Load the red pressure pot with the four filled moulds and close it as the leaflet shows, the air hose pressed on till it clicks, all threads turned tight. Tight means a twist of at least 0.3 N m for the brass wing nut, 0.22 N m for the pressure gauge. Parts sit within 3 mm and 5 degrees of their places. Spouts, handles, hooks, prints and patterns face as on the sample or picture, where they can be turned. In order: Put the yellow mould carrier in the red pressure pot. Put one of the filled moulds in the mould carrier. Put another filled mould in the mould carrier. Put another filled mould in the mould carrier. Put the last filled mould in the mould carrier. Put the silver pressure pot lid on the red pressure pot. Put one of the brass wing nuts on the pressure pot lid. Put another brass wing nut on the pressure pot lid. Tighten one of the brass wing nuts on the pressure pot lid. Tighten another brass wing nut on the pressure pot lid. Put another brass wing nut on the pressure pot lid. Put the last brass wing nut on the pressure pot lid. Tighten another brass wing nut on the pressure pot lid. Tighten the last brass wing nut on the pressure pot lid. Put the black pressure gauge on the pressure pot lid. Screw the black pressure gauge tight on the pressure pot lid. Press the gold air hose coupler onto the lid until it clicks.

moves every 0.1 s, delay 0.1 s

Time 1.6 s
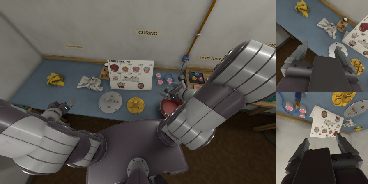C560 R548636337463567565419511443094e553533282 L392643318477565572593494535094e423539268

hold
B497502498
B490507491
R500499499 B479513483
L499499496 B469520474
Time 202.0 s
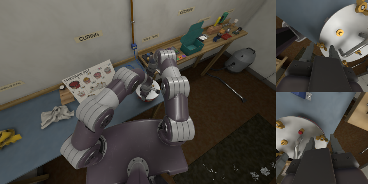C560 R533690398500600500544500590053e537586346 L518691349499600500544500590053e491581312

R500499499500447500500 L500499499500447499500
R499498499500447500500 L499499499500447499500
R499498499500450500500 L499499499500450500500
R499499498500465500500 L499499499500465500500
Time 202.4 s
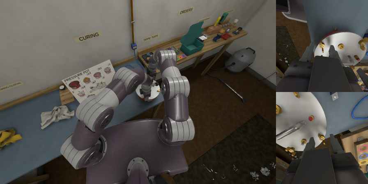C560 R534690398500600500469500595053e537586346 L518691349500600500469500595053e491581312

R500499498500482500500 L499499499500482500500
hold
hold
R499499499 L500499499501500500500
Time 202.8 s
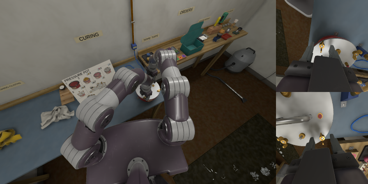C560 R534690398500600499447501585053e537586346 L518691350500600500447500585053e491581312

R499499499501500499460 L500499499501500500460
R499499499501500499460 L499499498500500500460
R499498499500500500460 L499499498500500500460
R499498499500500500483 L499499499500500500483
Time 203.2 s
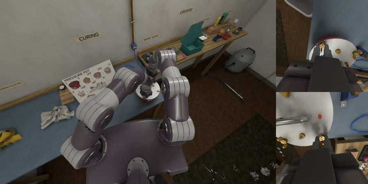C560 R534690398501600500447500585006e537586346 L518691349500600500446500584013e491581312

hold
hold
hold
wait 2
R499499499500522500500 L500500499500523500500
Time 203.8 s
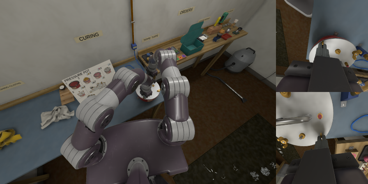C560 R534690398501600500447501585003e537586346 L518691350500600500446500584003e491581312

R499499499500545500500 L500500499500545500500
R499499499501555500500 L500500499500555500500
R499499499501556500500 L500500499500556500500
R499499499501556500500 L500500498500557501500
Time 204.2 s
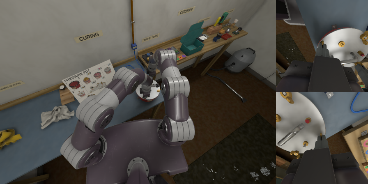C560 R534690398501600500504500600003e537586346 L518691350500600500504500600003e491581312

R499499499501556500500 L500500498500557501500
R499499499501556500500 L500500498500557501500
R499499499501556500500 L500500498500556501500
R499499499501556500500 L500500498501556501500
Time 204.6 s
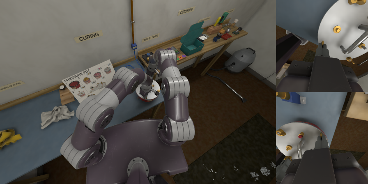C560 R534690398501600500575500566003e537586346 L518691350500600500575500566003e491581312

R499499499501556500500 L500500498501557501500
R499499499501556500500 L500500498501557501500
R499499499501556500500 L499500498501557501500
R499499499501556500500 L499500498501556500500
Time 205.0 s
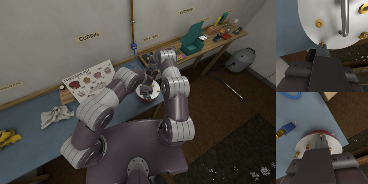C560 R534690398500600499600499491003e537586346 L518691350500600499600500491003e491581312

R499499499501556500500 L499500498501556500500
R499499499501556500500 L499499498501556500500
R499499499501553500500 L499499498501554500500
R499499499501537500500 L499499498501538500500
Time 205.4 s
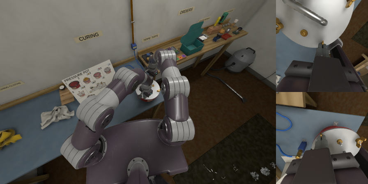C560 R533690398500600499563499422003e537587346 L518691350500600499563500423003e491581312

R499499499501519499500 L499499498501519500500
L499499498501508500500
R499499499500504500500
L499499498500503499500
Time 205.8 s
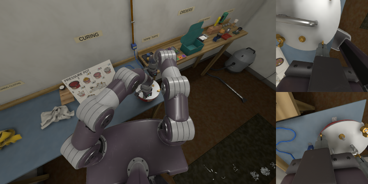C560 R533690398500600499543500410003e537586346 L518691350499600500543501410003e491581312

hold
hold
hold
hold
